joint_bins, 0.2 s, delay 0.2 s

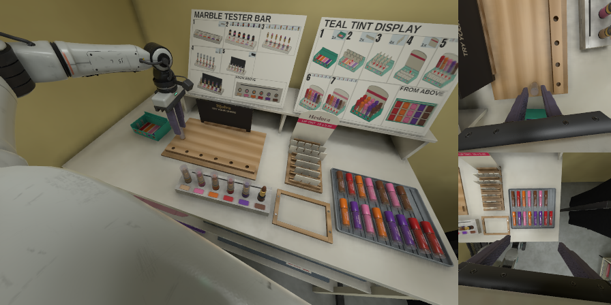R joints 124 58 -99 100 -68 107 -136, 420 -310 1131, 0 0 -100, 0 -100 0, 128. L joints 108 65 -118 86 -82 79 -59, 478 443 916, 0 0 -100, -97 -23 0, 34. Torso joints 370. Base. Head 28 49. Camera 138 36 1335, 57 31 -76, 47 -88 0

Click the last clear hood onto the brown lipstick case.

128 128 128 128 128 128 128 255 125 128 127 128 127 125 128 68 128 128 128 128 128 128
